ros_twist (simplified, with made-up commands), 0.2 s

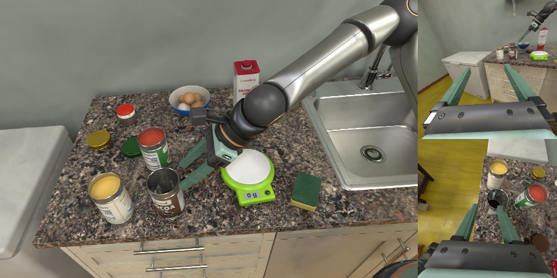R 538 -204 197, 64 19 -75, 31 -95 2, 45. L 371 343 238, 72 -69 -7, -69 -72 -7, 80. Camera 381 101 648, 21 -66 -72, -97 -24 -6

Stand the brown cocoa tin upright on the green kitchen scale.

right_twist: {linear: {x: 0.091, y: 0.038, z: -0.111}, angular: {x: -0.03, y: 0.33, z: -0.10}}
right_gripper: {position: 0.045}
left_twist: {linear: {x: 0.000, y: 0.000, z: 0.000}, angular: {x: 0.00, y: 0.00, z: 0.00}}
left_gripper: {position: 0.080}
